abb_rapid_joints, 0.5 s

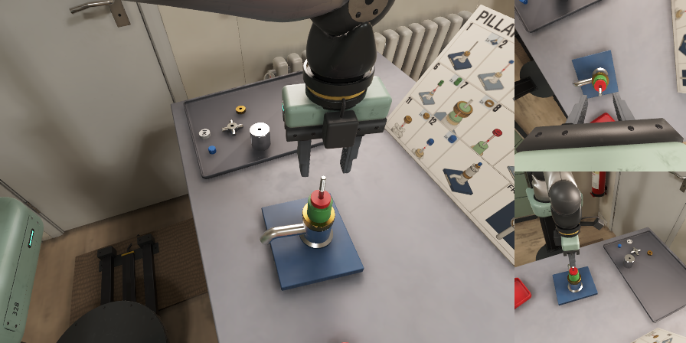R joints 4 42 -2 65 2 73 99, 674 -57 219, 0 0 -100, 96 -26 0, 47. Torso joints 482. Base. Camera 527 -292 530, 13 63 -76, 95 -31 -9
MoveAbsJ [3.9,41.6,-2.2,65.4,1.6,72.9,99.3], vmax, fine, tool0;
g_MoveTo 46.7;
Set_torso [481.5];
Set_base [0.0,0.0,0.0];

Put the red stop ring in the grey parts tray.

MoveAbsJ [3.9,41.9,-2.3,65.9,1.7,72.1,99.2], vmax, fine, tool0;
Set_base [0.0,0.1,0.0];
